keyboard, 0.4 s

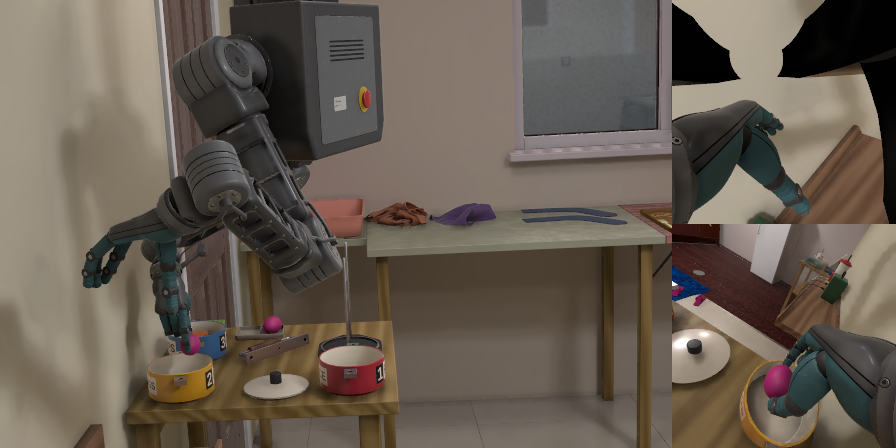R -332 564 1773, 18 98 -1, 9 -3 -100, 33, tips 15 15 124, 15 80 125, 7 45 63, -10 42 56. L -291 309 1211, -24 96 12, 87 27 -40, 96, tips 15 12 123, 21 -106 124, 4 -106 125, -12 -107 122. Base. Camera 671, -1 19 98, 100 6 0

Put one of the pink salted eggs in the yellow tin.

R> a1 f3 s1 x15
